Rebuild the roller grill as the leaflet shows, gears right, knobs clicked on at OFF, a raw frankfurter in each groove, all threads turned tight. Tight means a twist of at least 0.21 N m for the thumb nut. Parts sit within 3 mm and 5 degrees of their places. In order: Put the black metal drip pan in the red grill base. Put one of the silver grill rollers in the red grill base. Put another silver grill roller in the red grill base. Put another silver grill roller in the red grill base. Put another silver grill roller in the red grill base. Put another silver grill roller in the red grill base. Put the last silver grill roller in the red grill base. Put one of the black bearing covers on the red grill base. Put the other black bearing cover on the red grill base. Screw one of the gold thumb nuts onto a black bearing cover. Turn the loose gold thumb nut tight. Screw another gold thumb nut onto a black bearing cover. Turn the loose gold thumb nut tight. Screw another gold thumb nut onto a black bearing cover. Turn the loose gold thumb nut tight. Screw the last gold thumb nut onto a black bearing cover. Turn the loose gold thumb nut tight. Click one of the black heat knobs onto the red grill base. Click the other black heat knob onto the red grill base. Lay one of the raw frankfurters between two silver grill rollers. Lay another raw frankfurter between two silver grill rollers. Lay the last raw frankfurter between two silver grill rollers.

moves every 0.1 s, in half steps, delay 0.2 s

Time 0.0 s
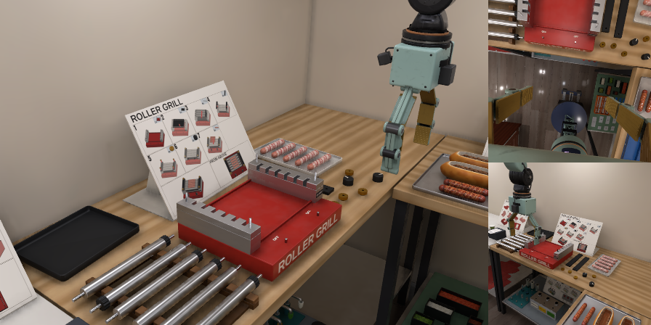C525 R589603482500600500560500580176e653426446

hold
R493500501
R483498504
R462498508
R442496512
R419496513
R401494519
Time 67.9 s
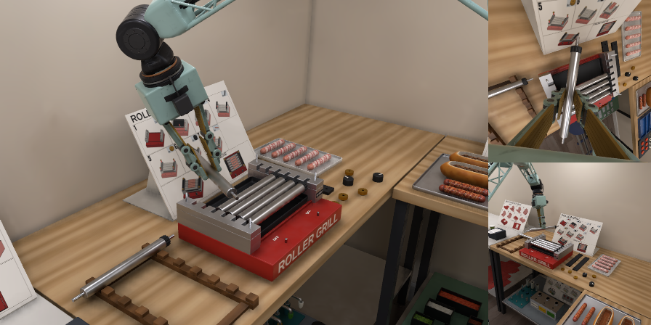C525 R483619504537592516585460535023e556488463

R547502565497586479500
R543506563494582481500
R540512556493574482500
R532530544492560488500
R520548530492542491500
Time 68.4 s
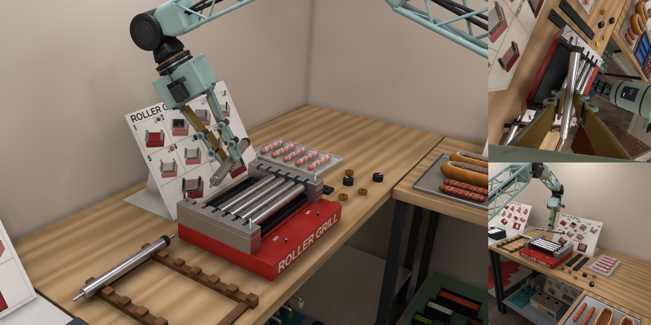C525 R495619521550585481579447469023e554507488

R513560515496522495500
R504562507499508498500
R500548500
R498530501
R500512500
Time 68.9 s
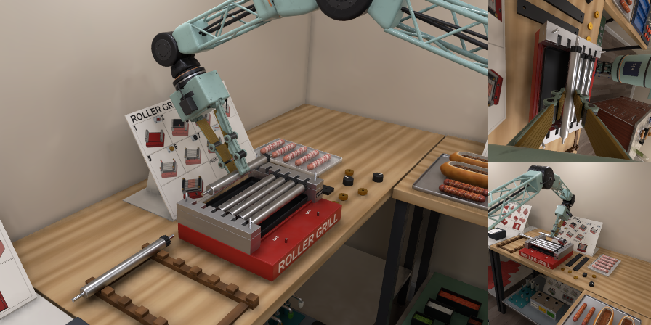C525 R499631526548580464565440452023e555520503

hold
R500498500
hold
hold
hold
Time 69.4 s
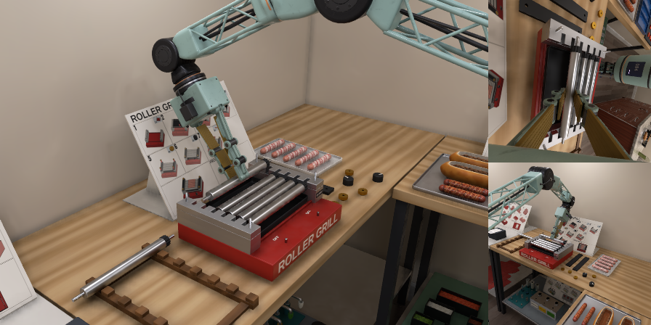C525 R499635526547581465565441452023e555521503

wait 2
R500504500
R500510500
R500518500
R499522498
R499524498
R500522500
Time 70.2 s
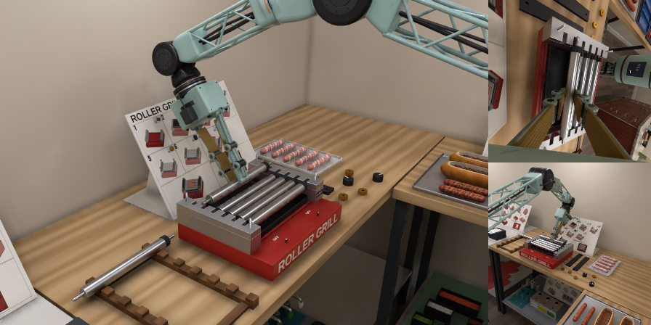C525 R499638526547581465565441452023e554523504

R500518500
R500512500
R500506500
hold
hold
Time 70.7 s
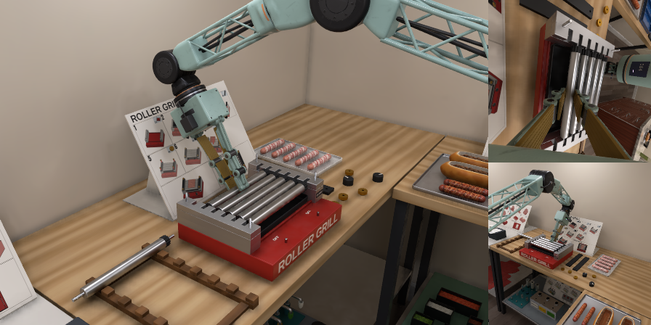C525 R499643526547581465565441452023e554526504

hold
R500500500500500500510
R500500500500500500507
hold
hold
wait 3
